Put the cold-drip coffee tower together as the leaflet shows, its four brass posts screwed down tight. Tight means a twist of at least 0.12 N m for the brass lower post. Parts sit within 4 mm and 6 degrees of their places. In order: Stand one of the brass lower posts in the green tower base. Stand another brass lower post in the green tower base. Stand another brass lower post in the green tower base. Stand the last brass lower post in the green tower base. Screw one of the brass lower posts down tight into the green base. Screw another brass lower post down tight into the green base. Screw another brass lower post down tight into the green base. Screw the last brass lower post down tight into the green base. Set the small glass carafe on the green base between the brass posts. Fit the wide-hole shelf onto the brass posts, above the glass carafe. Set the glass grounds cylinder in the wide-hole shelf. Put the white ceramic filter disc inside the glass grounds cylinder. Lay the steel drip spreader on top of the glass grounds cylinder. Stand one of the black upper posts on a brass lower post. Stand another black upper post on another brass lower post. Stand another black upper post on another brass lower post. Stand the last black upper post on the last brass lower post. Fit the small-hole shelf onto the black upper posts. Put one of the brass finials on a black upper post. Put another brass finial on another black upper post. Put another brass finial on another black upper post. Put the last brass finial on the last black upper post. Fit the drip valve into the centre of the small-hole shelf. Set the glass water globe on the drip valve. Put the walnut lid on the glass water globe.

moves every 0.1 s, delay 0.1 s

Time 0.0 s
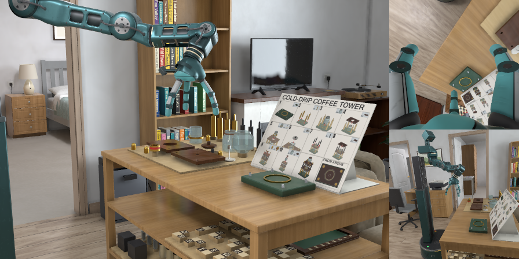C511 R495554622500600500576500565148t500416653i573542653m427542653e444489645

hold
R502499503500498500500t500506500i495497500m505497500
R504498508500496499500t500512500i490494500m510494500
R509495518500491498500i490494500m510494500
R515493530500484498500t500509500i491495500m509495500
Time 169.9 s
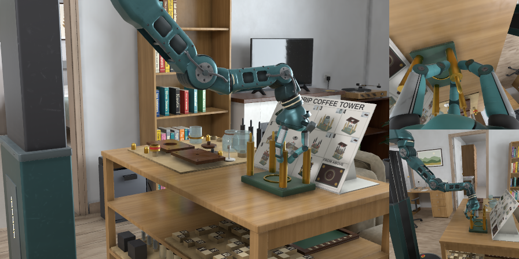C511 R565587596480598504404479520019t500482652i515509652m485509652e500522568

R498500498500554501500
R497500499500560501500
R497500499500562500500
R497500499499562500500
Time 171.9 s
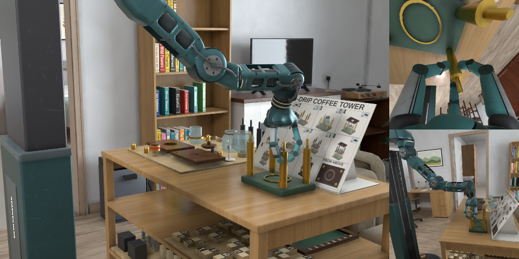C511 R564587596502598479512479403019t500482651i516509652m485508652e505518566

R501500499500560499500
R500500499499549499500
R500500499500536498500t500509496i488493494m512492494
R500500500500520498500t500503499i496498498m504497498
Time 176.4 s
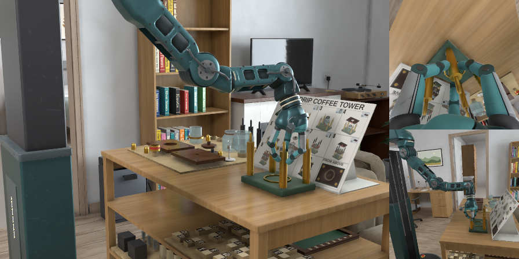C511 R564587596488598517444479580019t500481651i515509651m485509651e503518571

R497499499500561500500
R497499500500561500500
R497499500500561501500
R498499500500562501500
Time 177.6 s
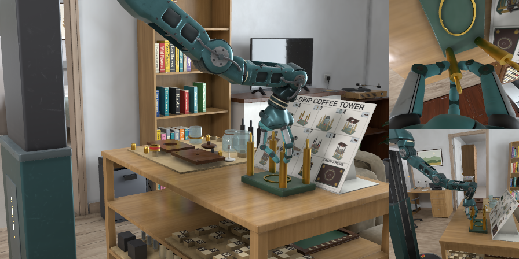C511 R564587596519598490588479456019t500482651i515509651m485509651e509513568

R500500501501562499500i488492493m512491493
R500499501501562498500i488492493m512491493
R500499500501562499500i488492493m512491493
R501500500500562499500i488492493m511492493
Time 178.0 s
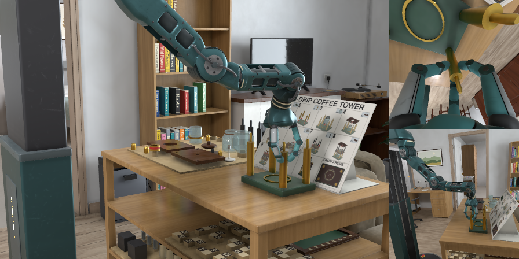C511 R564587596504598479523479405019t500481651i515509651m485508651e505519566

R501499500500560499500i488491492m511492493
R500499500500549498500i488492493m511492493
R500499500500536498500t500507497i491493495m508494495
R500499500500520498500t500503499i497498499m503498499
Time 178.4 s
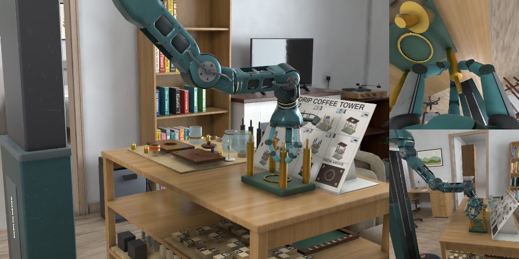C511 R564587596489598482456479413019t500481651i515509651m485508651e502521565

R500499500499505499500t500499500i501500500m499500500
R499499501499489499500t500499500i501501500m499501500
R499500501499475499500t500499500i501501500m498501500
R499500500500458499500t500498500i501501500m498501500
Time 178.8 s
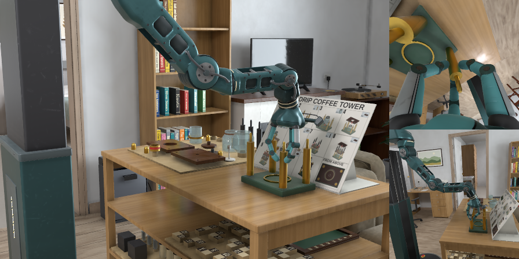C511 R564587596488598483446479418023t500479652i517510652m485509651e501522566

R500499499500446500500t500497499i501501499m497502500
R500500500500440500500i501501499
R500500500500439500500t500499500
R499500499501438500500m498501500
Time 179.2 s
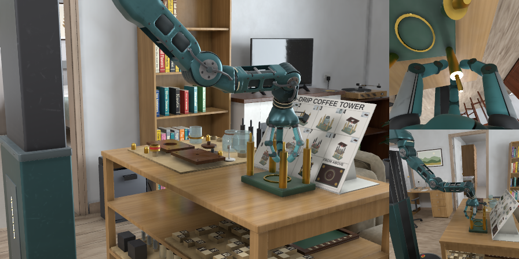C511 R564587596505598479522478405028t500477651i519511651m482511651e505518566

R499499499501439500500i501501501
R499499499500439500500t500499501m498501501
R500499499499439500500t500498501i502501501m498501501
R500500499499438501500m498501501
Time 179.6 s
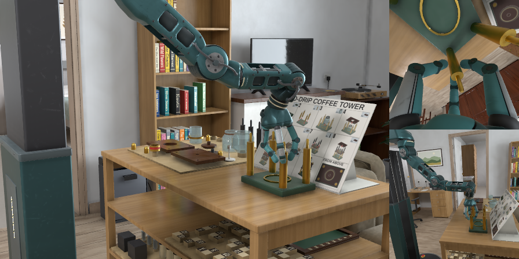C511 R564587596519598491587478456031t500476652i521512652m480512652e509513569

R500500499500438501500
R500499499500439501500i501501500
R500500499500439500500m499501500
R501499500500439500500
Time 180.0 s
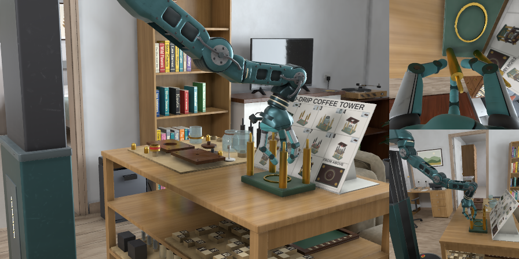C511 R564587596520598507593479529033t500475652i521512652m479512652e511510571

R500500500499439500500
R501499500499438500500
R501500500500438500500
R501500500500439500500
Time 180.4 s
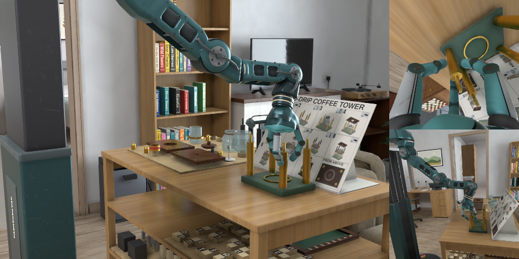C511 R564587596505598520527479594035t500475652i522513652m478513652e507513572

R501500500500439499500
R501500501500439499500
R500500501500438500500
R500500501500438500500
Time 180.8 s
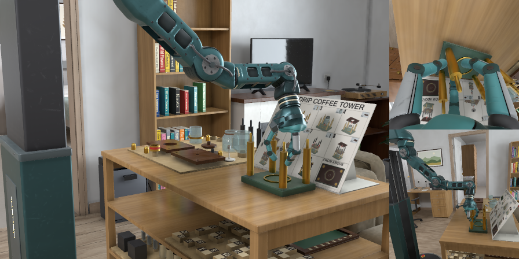C511 R564587596488598518445479581035t500475652i522513652m478513652e503518570

R501500501500441499500t500503500i498499500m502499500
R501500500500451499500t500508500i494496500m507496500
R500500500500464499500t500511500i491495500m510494500
R500501500500481500500t500505500i491495500m509495500
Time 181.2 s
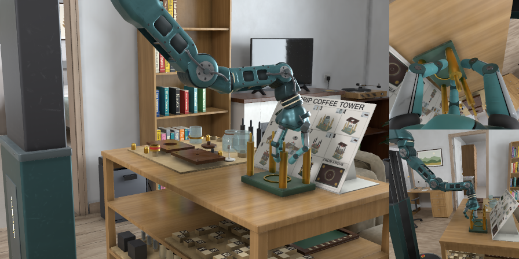C511 R564587596480598505406479526030t500478653i521512652m479512652e500521569

R499501500500493500500t500499499i496498500m505497500
Rt500505498i497498498m504498498
Rt500511496i491495495m510494494
Rt500516493i486492491m516491490
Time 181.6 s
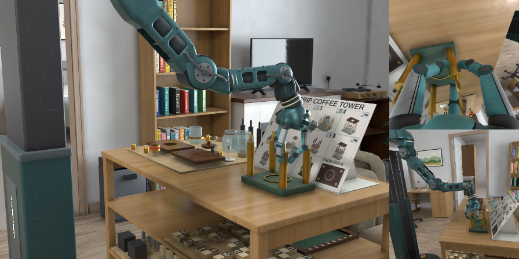C511 R564587596480598501402480508021t500480653i516509653m484509653e500522568

Rt500516493i484491491m517490490
R499500500500502500500
R499500499500513500500
R499500499500526501500
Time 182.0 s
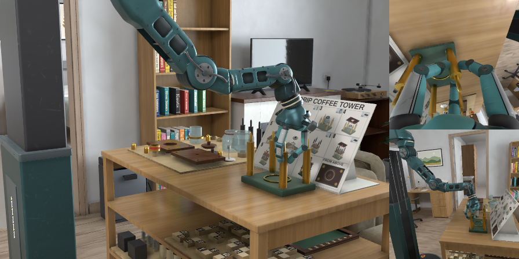C511 R565587596480598502403480510019t500482653i515509652m485509653e500522568

R498500499500542501500
R498500499500554500500
R497500499500560500500
R497500499500561500500
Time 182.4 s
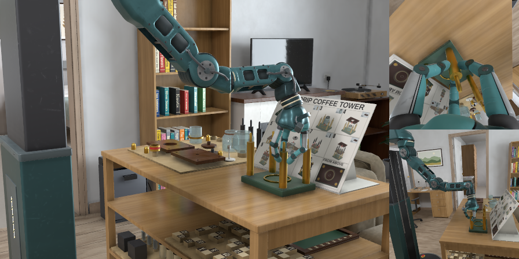C511 R564587596484598513421479558019t500482653i515509652m485509653e501520569

R497500500500562501500
R497500500500562501500
R497500500500561501500
R497500501500561501500
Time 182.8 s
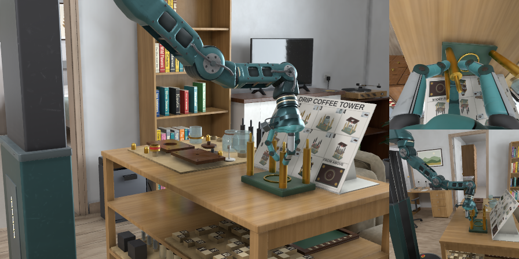C511 R564587596502598521506479598019t500482653i515509652m485509653e507514572

R498500501500561501500
R498500501500562501500
R498500501501562500500
R498500502501561500500
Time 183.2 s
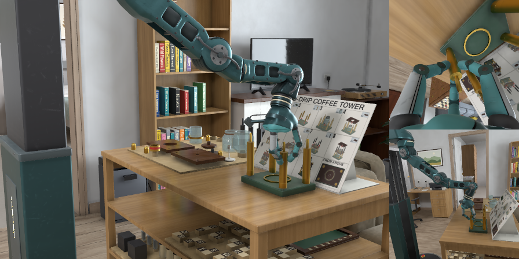C511 R564587596516598514572479566019t500482653i515509652m485509653e510510572

R499500502501561500500
R499500502501561500500
R500500501500562500500
R500500501500562500500
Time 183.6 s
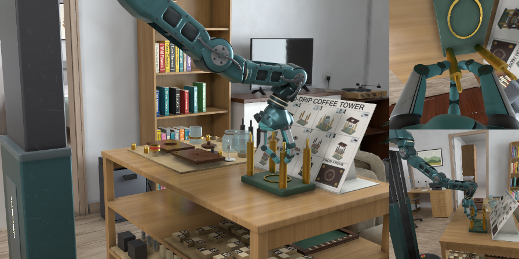C511 R564587596520598495595479477019t500483653i515509652m485509653e510512569

R500500501501562499500
R501500501501562499500
R501500500501562499500
R501500500500562499500
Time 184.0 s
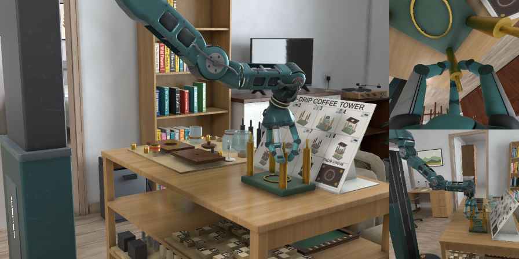C511 R564587596511598482552479417019t500483653i515509652m485509653e507516567

R501500499500562499500
R501500499500560499500
R500500499500549499500
R500500499499536499500t500510496i488493494m513492493
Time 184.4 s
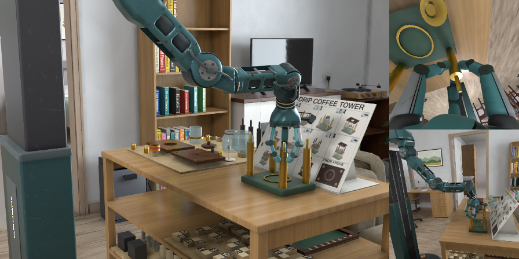C511 R564587596491598481462479410019t500482653i515509652m485509653e502521565

R499500500499520499500t500504499i496497498m504497498
R499500500499505499500t500499500i501500500m499500500
R499500500499489499500m499501500
R499500500499475499500t500498500i501501500m498501500
